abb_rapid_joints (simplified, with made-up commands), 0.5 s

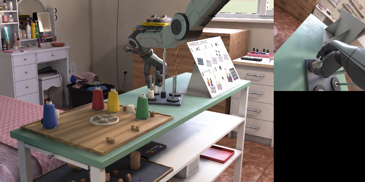R joints 23 42 42 -37 -81 86, 651 -370 68, -2 1 -100, -25 -97 -1, 40, tips 20 26 149, 31 85 150, 8 86 150, -13 48 79. Torso joints 752. Base. Camera -245 1083 464, 55 -80 -25, -82 -57 1
MoveAbsJ [22.9,42.4,41.5,-36.9,-81.0,86.4], v10, fine, tool0;
g_MoveTo 40.2;
Set_thumb [19.5,26.2,148.9];
Set_index [31.2,85.5,150.0];
Set_middle [8.4,85.6,149.8];
Set_ring [-13.4,48.1,79.0];
Set_torso [751.8];
Set_base [0.0,0.0,0.0];

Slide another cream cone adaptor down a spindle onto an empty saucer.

MoveAbsJ [21.4,44.1,53.0,-39.2,-89.7,77.9], v200, fine, tool0;
g_MoveTo 40.4;
Set_thumb [19.6,26.1,148.9];
Set_index [31.2,85.6,150.0];
Set_middle [8.3,85.7,149.7];
Set_ring [-13.4,48.2,79.2];
